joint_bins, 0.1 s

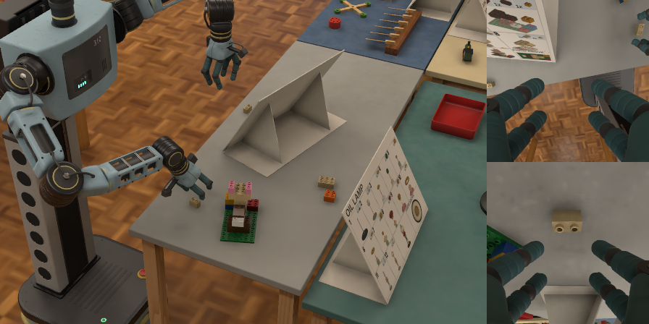R joints 51 28 -80 99 -120 57 79, 424 45 62, 10 49 -87, -98 20 0, 44, tips 18 -30 131, 19 30 131, -19 30 131, -19 -30 131. L joints 116 67 -102 122 -76 95 -46, 392 251 311, 0 0 -100, -18 -98 0, 44, tips 18 30 131, 19 -30 131, -19 -30 131, -19 30 131. Torso joints 720. Base. Camera 1295 -1357 1429, -36 70 -61, 89 46 1

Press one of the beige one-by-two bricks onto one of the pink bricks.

128 128 128 128 128 128 128 100 128 128 128 128 128 128 128 128 128 128 128 128 128 128 128 128 128 128 128 100 128 128 128 128 128 128 128 128 128 128 128 128 128 128 128 128
